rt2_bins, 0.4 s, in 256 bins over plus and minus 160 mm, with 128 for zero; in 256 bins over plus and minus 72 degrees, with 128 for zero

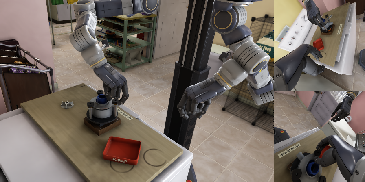R 476 40 147, 0 -1 -100, -41 91 -1, 27, tips 15 26 124, 24 68 126, 7 68 126, -10 41 62, -22 40 55. L 366 294 172, 0 0 -100, -71 70 0, 27, tips 15 -26 124, 24 -68 125, 6 -68 125, -10 -40 66, -21 -39 59. Base. Camera 913 550 567, -64 -59 -49, -71 70 7

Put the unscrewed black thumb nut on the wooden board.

0 128 128 128 128 128 67 181 128 128 128 128 128 128 128 128 128 128 127 131 128 128 130 128 128 128 128 128 128 181 128 128 128 128 128 128 128 128 128 128 128 128 128 128 128 128 128 128
